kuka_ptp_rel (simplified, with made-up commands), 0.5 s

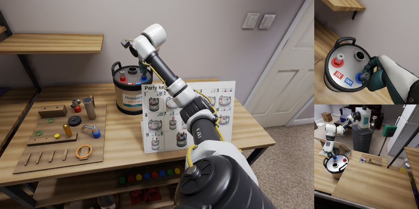R joints 38 59 90 35 -93 34, 488 -610 236, 0 0 -100, 75 -67 0, 14, tips 16 33 124, 24 59 125, 7 64 124, -9 40 59, -22 41 53. Torso joints 282. Base. Head -56 38. Camera 82 -77 609, 38 -65 -65, -83 -56 7

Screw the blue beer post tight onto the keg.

PTP_REL {A1 7.95, A2 -10.17, A3 -6.73, A4 -21.42, A5 -8.89, A6 10.35}
GRIP(11.5)
SET_thumb({thumb_x -0.5, thumb_y -4.8, thumb_z 0.7})
SET_index({index_x 0.6, index_y 2.2, index_z 1.6})
SET_middle({middle_x 0.1, middle_y 0.8, middle_z 0.9})
SET_ring({ring_x -0.6, ring_y 0.9, ring_z -0.5})
SET_little({little_x -0.2, little_y 0.7, little_z -1.4})
SET_base({forward -0.1, left -0.2, turn_left -0.06})
